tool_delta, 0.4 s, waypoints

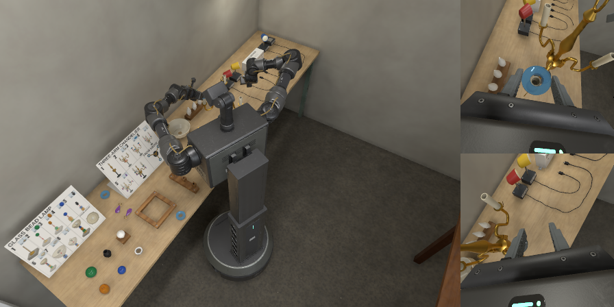R 63 1425 1644, -8 77 63, 99 1 11, 46. L -235 1445 1559, 42 67 61, 83 -2 -55, 56. Base. Camera 1752, -3 80 59, 100 4 0

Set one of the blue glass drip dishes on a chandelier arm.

R500500500 L492500507501500499495
